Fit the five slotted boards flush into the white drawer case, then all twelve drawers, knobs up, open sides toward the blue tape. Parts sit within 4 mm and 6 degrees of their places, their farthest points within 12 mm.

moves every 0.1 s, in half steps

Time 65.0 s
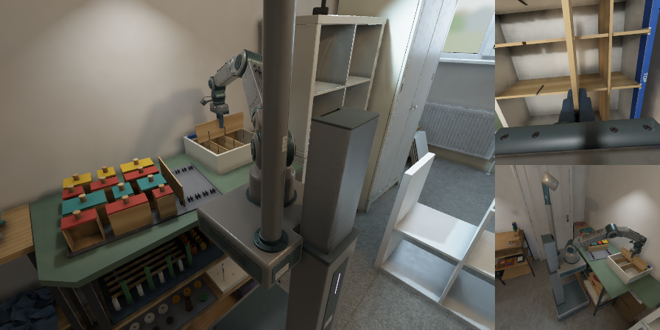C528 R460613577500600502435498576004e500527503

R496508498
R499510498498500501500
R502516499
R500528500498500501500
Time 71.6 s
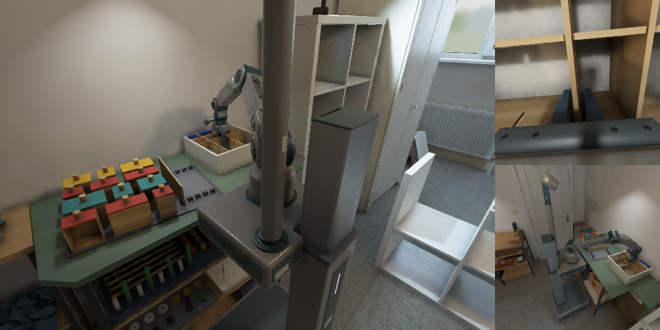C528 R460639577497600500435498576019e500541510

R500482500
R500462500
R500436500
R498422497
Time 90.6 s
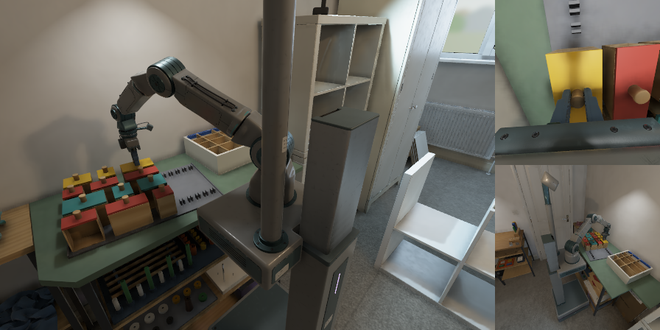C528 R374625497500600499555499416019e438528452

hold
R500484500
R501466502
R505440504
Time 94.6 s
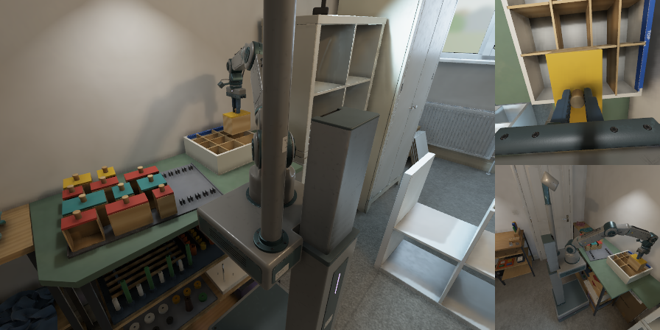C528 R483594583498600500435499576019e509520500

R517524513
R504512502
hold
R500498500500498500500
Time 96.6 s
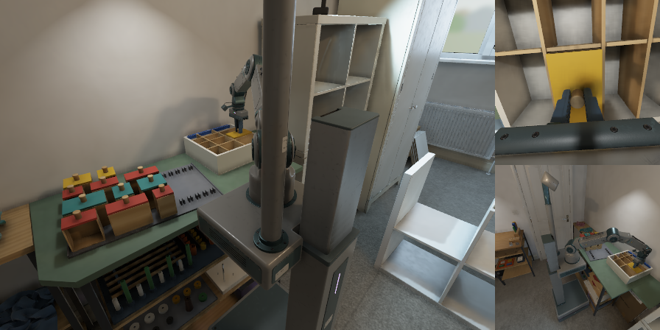C528 R484623584498600500435499576019e510531506

R499516498
R499508498
R500504500
R500502500
hold
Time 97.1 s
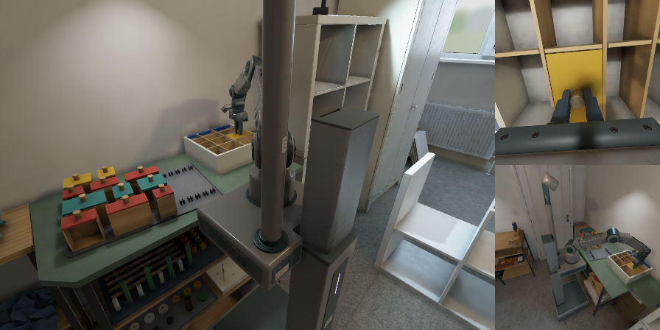C528 R484625584499600500435499576019e510533507

hold
R500502500500498500522
hold
R500500500
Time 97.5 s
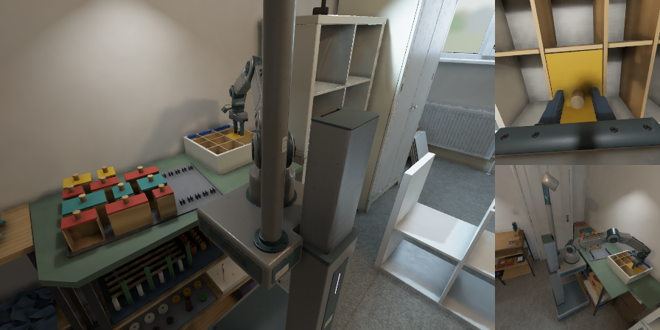C528 R484625584499600500434499575041e510533507

hold
hold
hold
R500482500
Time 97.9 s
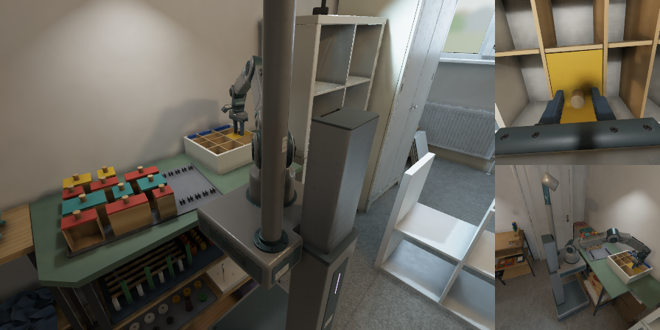C528 R484625584499600500434499575041e510532507

R499462498
R489444488
R474440475
R448448449500496500500
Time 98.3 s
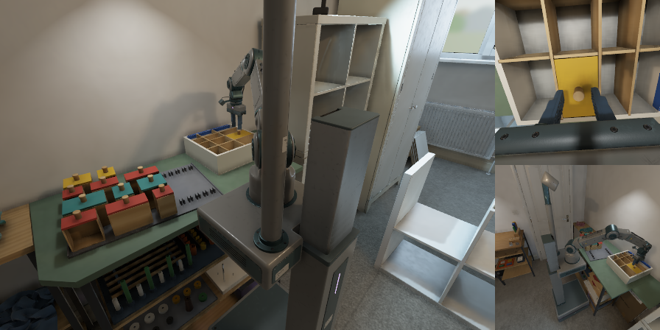C528 R480613580499600500434499575041e509526503

R426464426497490502500
R416480413495480506500
R412494411493470508500
R415500411490460507500
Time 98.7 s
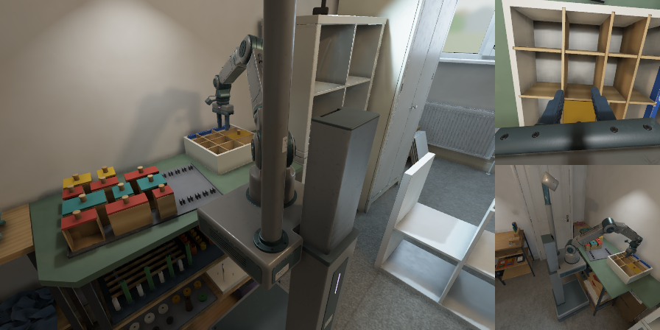C528 R462610561495600496422499562041e505515495

R413500412488456507500
R416500413488456507500
R416500413488456507500
R418500412486454505500
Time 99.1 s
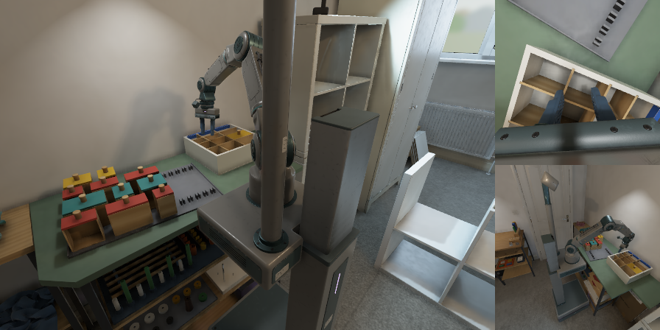C528 R444610542494599486406499533041e501513492

R418500412486454505500
R419500413485456503500
R419500413486456501500
R419500413486454501500
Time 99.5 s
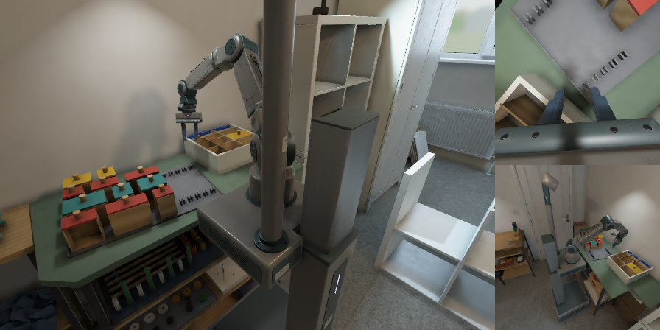C528 R427610523500597475400499499041e493515492

R422500414486454501500
R422500414487456499500
R422498414486456498500
R420498412486456495500
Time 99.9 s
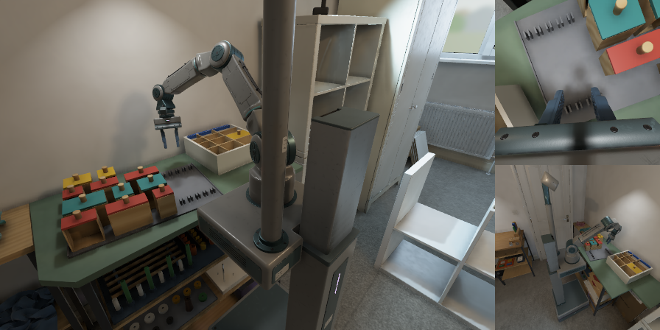C528 R411609504511594466406499466041e480520491

R420500412489458495500
R418500412490466497500
R419500413493476498500
R428506426496488498500
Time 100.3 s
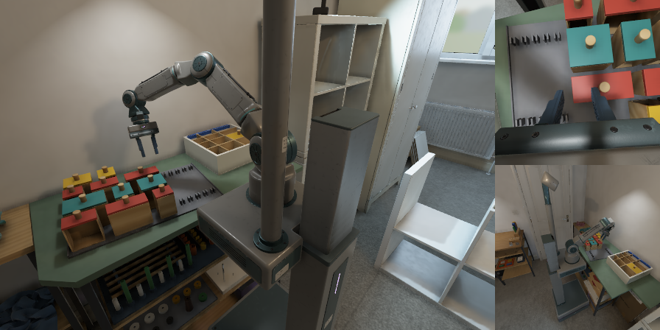C528 R394609485522591465416499446041e463528487

R442512438499496498500
R463518460500498500500
R480518480
R494512495
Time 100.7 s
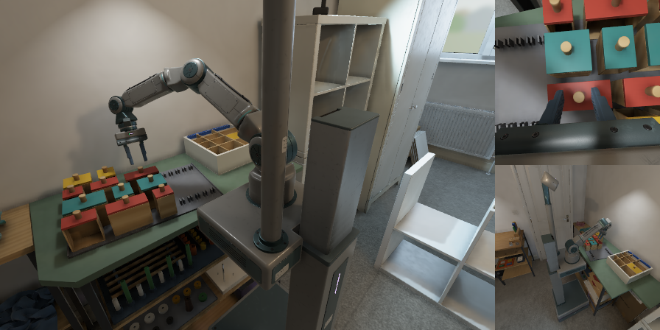C528 R386613478522591465417499445041e455533483

hold
hold
hold
R500510500
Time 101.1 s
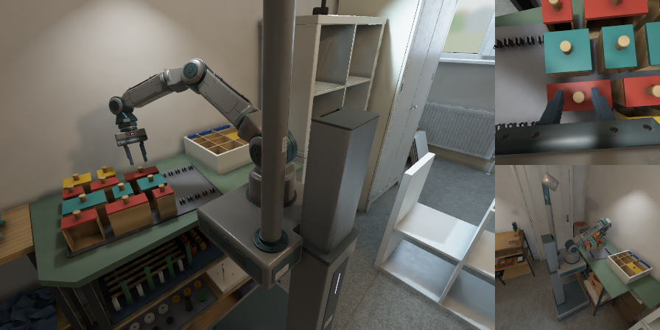C528 R387613478522591465417499445041e455533483

R499524498
R499536498
R502542499500500500492
R503536500
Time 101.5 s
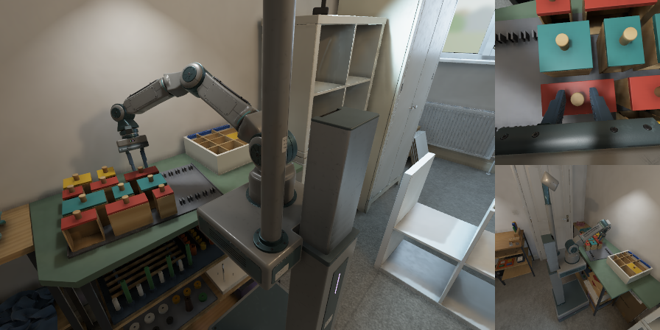C528 R386620477522591465417499445037e454536484

R501522502
R500510500
hold
hold
R500500500500500500466
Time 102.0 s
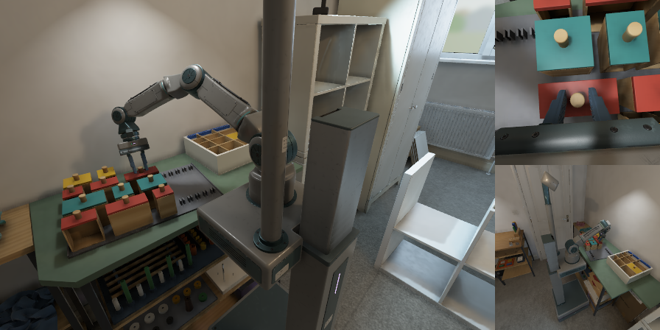C528 R386623478522591465417499445033e453538484

hold
hold
hold
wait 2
R500484500
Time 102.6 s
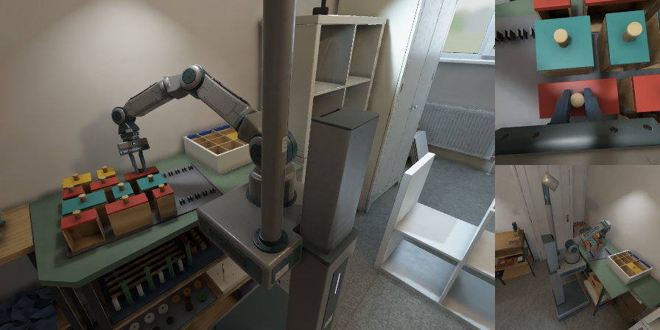C528 R386623478522591465417499445019e453538484

R501464502
R505442511
R515426524500502500500
R530420550500506500500
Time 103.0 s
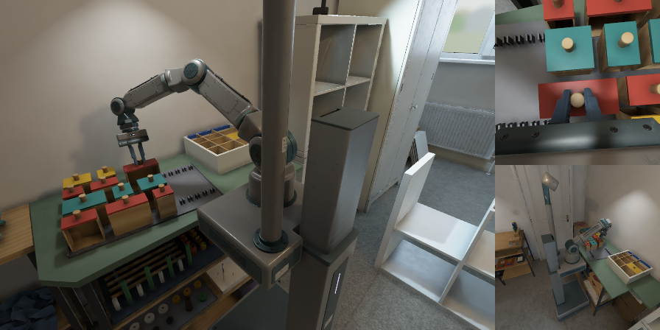C528 R388612480522591465416499445019e456532483

R544424574500512500500
R552438588499526498500
R552454588499540498500
R548470582500550500500
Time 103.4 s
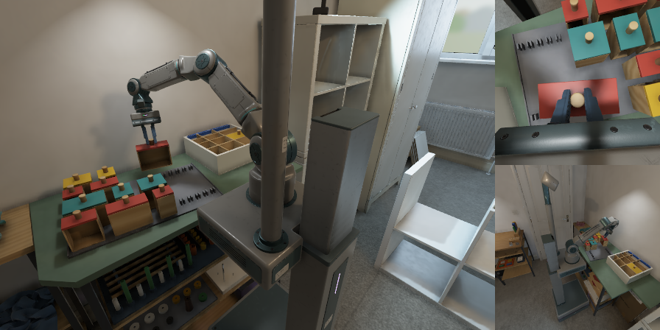C528 R398599497515591461408499462019e468526488

R542480574500556500500
R538486569500558500500
R536492566500560500500
R534494567502560499500
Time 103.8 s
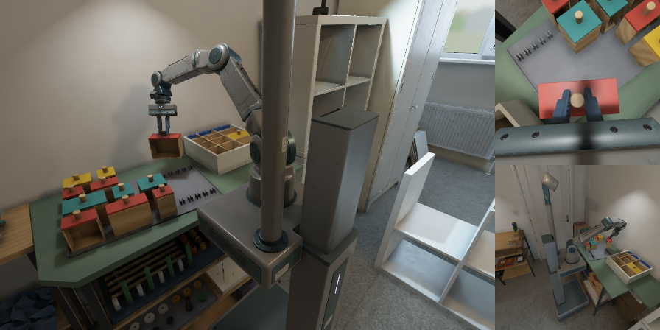C528 R406596513497591458400499504019e479522492

R535496568502558499500
R535498568500558500500
R537496570500560500500
R538496569500560500500
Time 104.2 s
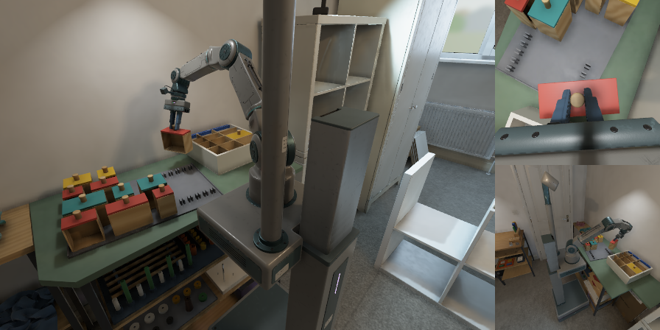C528 R412595525482591462409500541019e489519494

R538496569500558500500
R537494570500558500500
R538494572502560499500
R538494572502560499500
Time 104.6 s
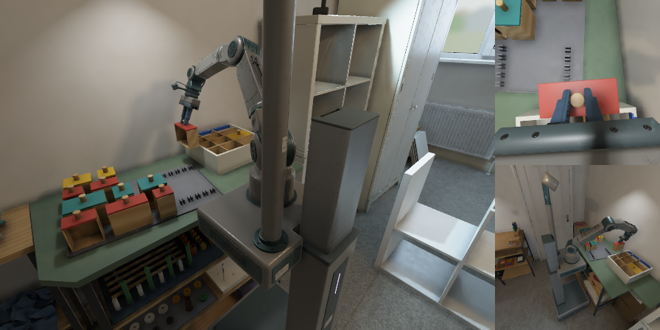C528 R421594543466591475440500580019e496516494

R541492572500560500500
R541494572500558500500
R541494572500558500500
R541492572502560499500
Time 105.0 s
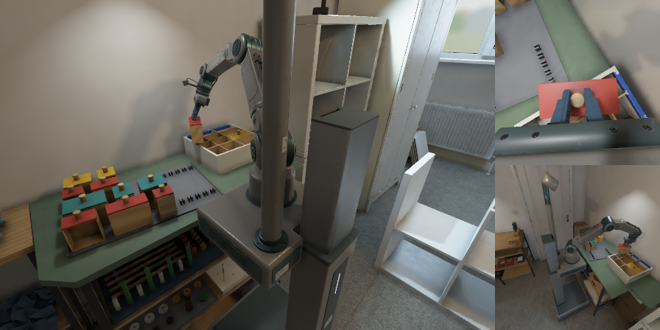C528 R428593556459591489475500597019e500514493

R541490572502560499500
R541492572501558502500
R543494572501558502500
R543494572500560500500
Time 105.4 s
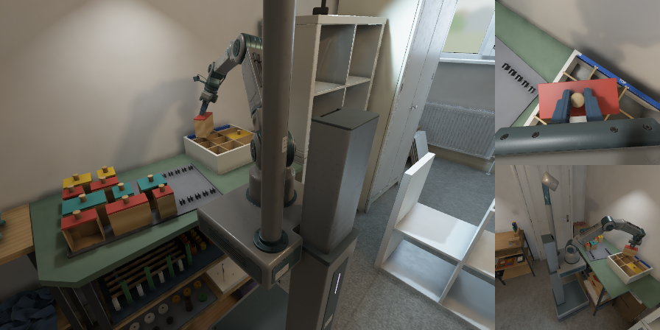C528 R438592574458590510525501597019e500514493

R543492572502560499500
R547492577502558499500
R552494581500554500500
R558496592500546500500
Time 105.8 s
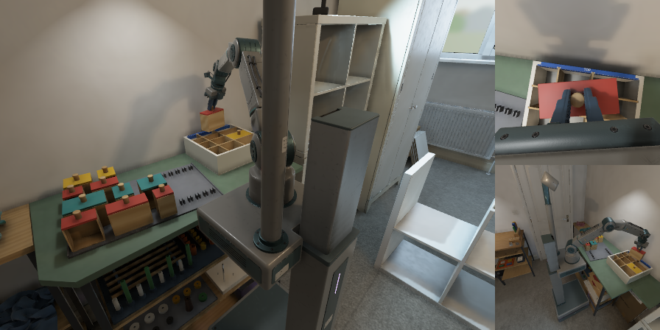C528 R447590588465591525559501581019e497517495

R560502595502536499500
R553512585502522499500
R541522566
R525524541
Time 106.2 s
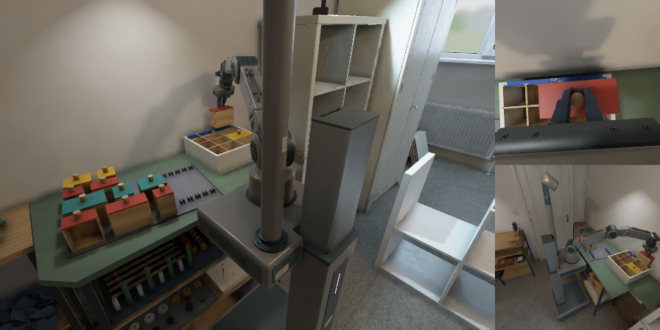C528 R459592608472591532576501565019e497533505

R513522521
R505512506
R500504500
hold
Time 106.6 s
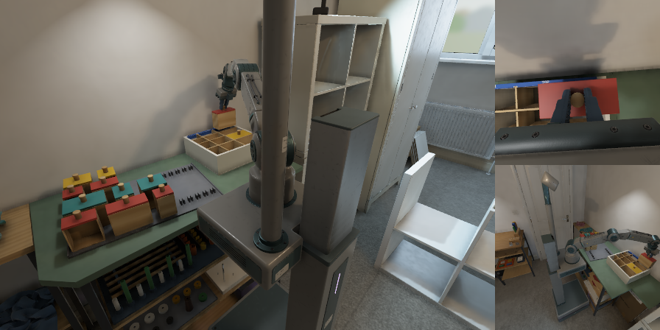C528 R461596612472591532576501565019e497538508

hold
hold
hold
R498506501
R497516500
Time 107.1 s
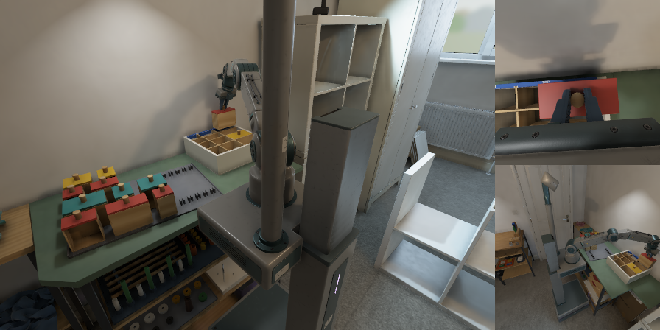C528 R461596612472591532576501565019e497538508

R497522500
R499522498
R500526500
R500530500
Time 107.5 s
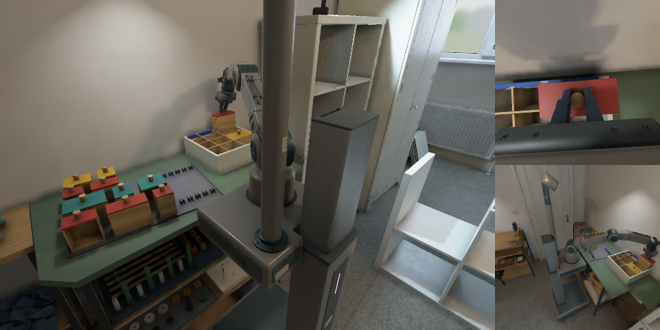C528 R461601612472591532576501565019e497539508

R502538499
R502542499
R500548500
R500552500
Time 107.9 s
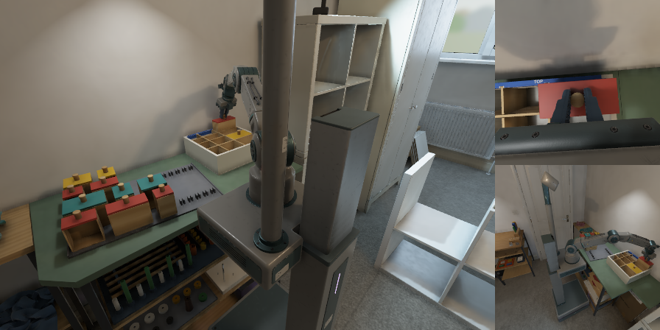C528 R461611612472590532576501565019e497542509

R500556500
R502552499
R500540500
R499526498
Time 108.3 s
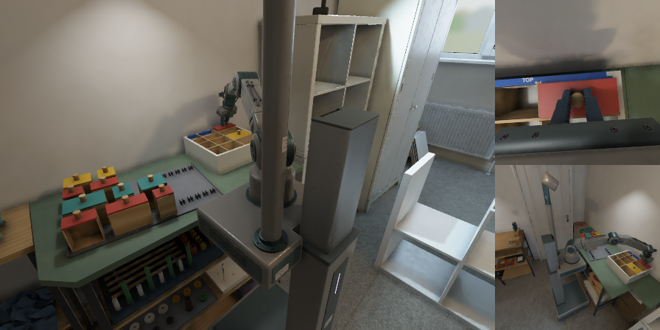C528 R461622612472590532576501565019e497546511

R499516498
R502510499
hold
R500500500
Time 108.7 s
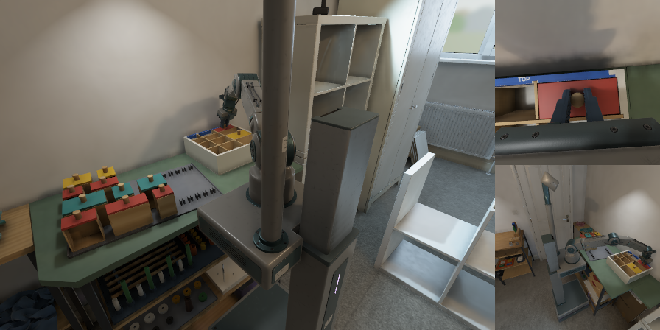C528 R461624612472590532576501565019e497547511

hold
hold
R500500500501500502523
hold
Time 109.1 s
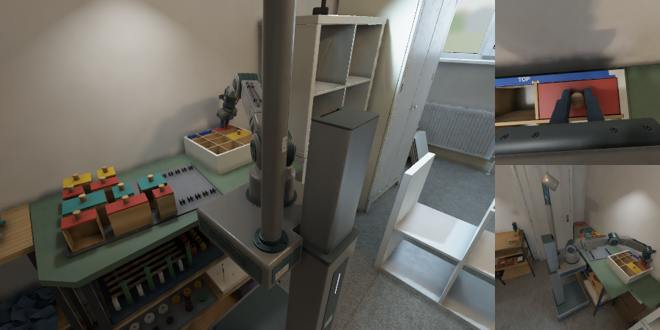C528 R461624612471590532576501565037e497547511

hold
R500498500
hold
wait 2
R500482500
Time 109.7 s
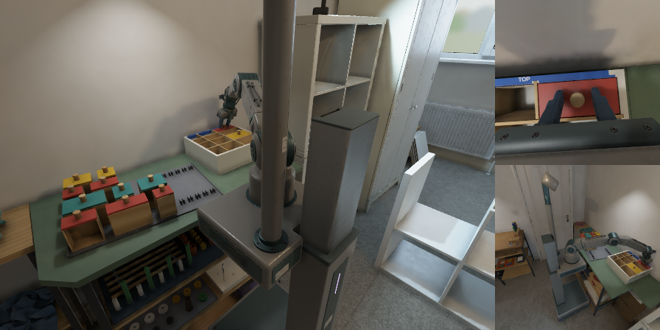C528 R461624612471590532576501565042e498547511

R498462497
R493444483
R486440463
R472448431499496498500
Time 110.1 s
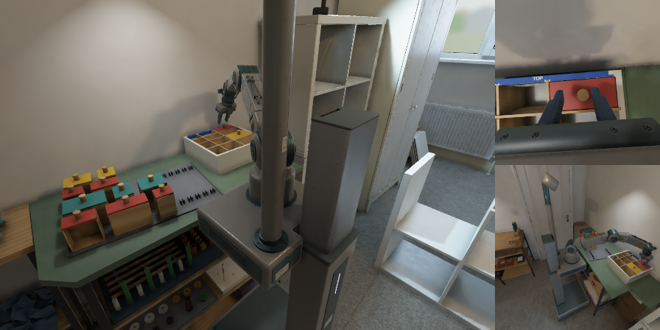C528 R459614608471590532576501565042e497537508

R461466402496492498500
R455484384495482496500
R451494380494474495500
R452500381491466492500
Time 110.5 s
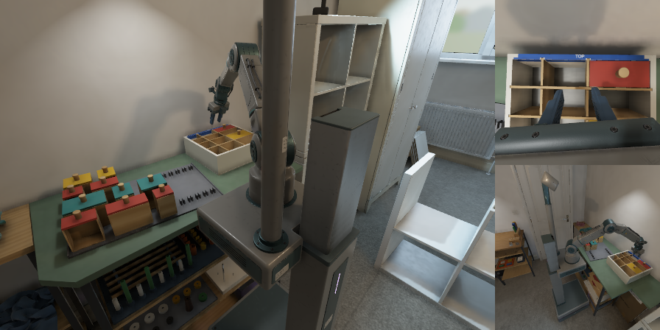C528 R450609585470592526567501574042e496518496

R451502382492460489500
R454504383492458489500
R454502383493458490500
R455500384495458489500
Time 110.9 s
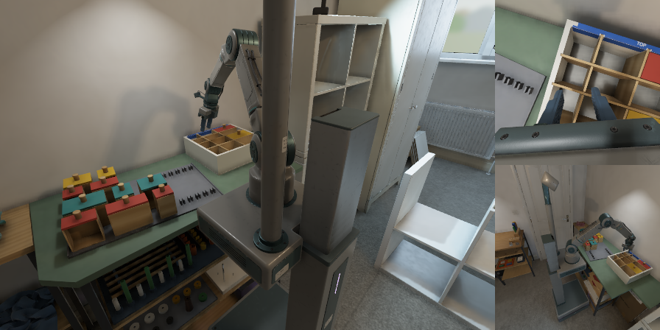C528 R441610562471595515545500589042e494509487

R453500386493458488500
R453500386495458486500
R455500384496458488500
R455500384496458488500
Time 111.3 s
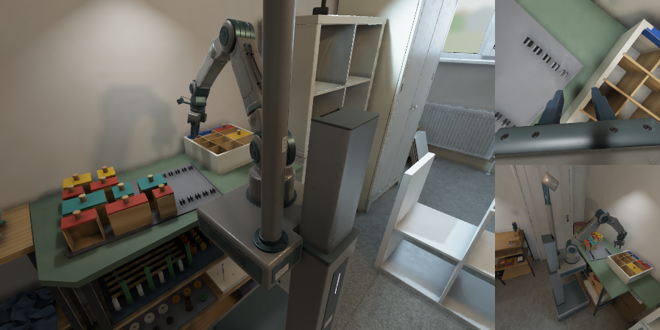C528 R430610534478598503512500599042e490503478

R456500386498458487500
R454500387501458487500
R454500387501460487500
R454500387502460489500
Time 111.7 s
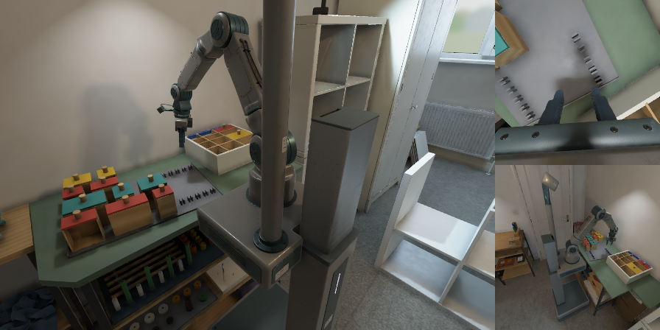C528 R421610509488599498481500598042e484499469

R454500387503458488500
R454500387505460489500
R453500386503464490500
R453500386502472493500
